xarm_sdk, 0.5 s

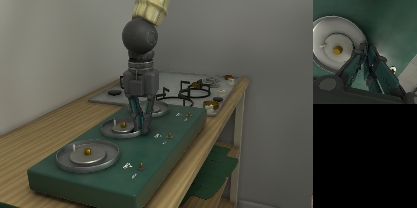R 691 77 84, 0 0 -100, -99 12 0, 7. Camera 545 884 417, 13 -94 -32, -99 -13 -1
arm.set_servo_cartesian([690.7, 76.7, 83.8, 179.8, -0.1, -96.9])
arm.set_gripper_position(56)

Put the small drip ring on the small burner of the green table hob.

arm.set_servo_cartesian([690.4, 76.7, 82.6, 179.9, -0.1, -96.9])
arm.set_gripper_position(133)
